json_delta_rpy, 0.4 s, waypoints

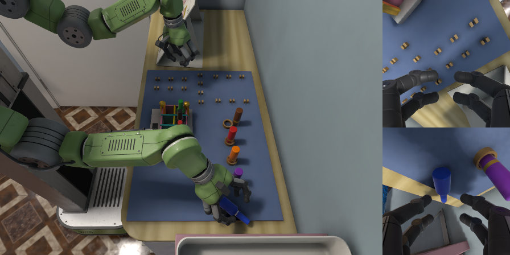R 609 -295 953, 57 -27 -78, 63 74 21, 45, tips 18 -30 146, 18 30 147, -18 30 146, -18 -30 146. L 463 215 999, 14 0 -99, -76 64 -11, 21, tips 18 18 130, 18 -19 131, -18 -19 131, -18 19 131. Base. Camera 480 -461 1570, 2 55 -83, 100 -1 2

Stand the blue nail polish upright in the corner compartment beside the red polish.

{"right": {"position": {"x": 1.3, "y": 1.1, "z": -32.3}, "rotation": {"roll": -0.1, "pitch": -0.6, "yaw": 0.0}, "grip": 0.36, "thumb": {"thumb_x": 0.0, "thumb_y": 0.3, "thumb_z": 0.0}, "index": {"index_x": 0.0, "index_y": 0.8, "index_z": -0.1}, "middle": {"middle_x": 0.0, "middle_y": 0.1, "middle_z": -0.1}, "ring": {"ring_x": 0.0, "ring_y": 0.5, "ring_z": -0.1}}, "left": {"position": {"x": -0.2, "y": 0.3, "z": 0.0}, "thumb": {"thumb_x": 0.0, "thumb_y": 0.1, "thumb_z": 0.0}, "index": {"index_x": 0.0, "index_y": -0.5, "index_z": -0.4}, "middle": {"middle_x": 0.0, "middle_y": 0.1, "middle_z": 0.1}, "ring": {"ring_x": 0.0, "ring_y": 0.3, "ring_z": 0.2}}, "base": {"forward": -0.2, "left": -0.1, "turn_left": 0.0}}
